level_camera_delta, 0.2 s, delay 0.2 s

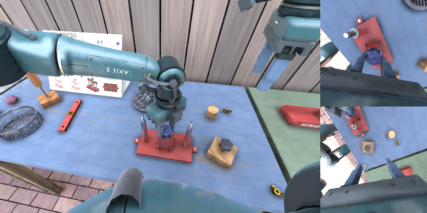R 235 173 275, 1 100 0, 33 0 95, 68. L 20 372 268, 0 100 0, 76 0 65, 44. Base. Camera 1328, 0 71 71, 100 0 0

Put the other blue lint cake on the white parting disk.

R500500500 L500504500500500500513 B500500500
